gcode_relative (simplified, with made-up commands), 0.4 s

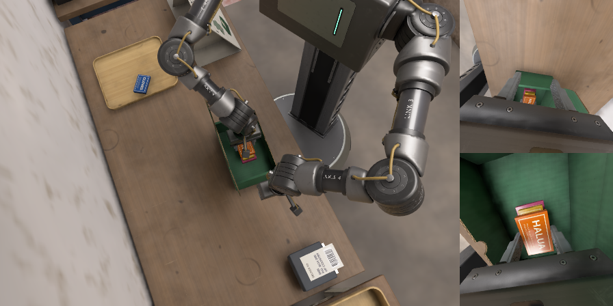R 394 -28 44, 0 0 -100, 85 -52 0, 54. L 494 171 161, 0 -16 -99, 85 -52 9, 61. Base. Camera 760 319 1325, -23 -27 -94, -65 76 -6

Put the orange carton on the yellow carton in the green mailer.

T1 G91 G1 X-0.3 Y0.2 Z19.5 A0.0 B0.0 C-0.3 S71.1
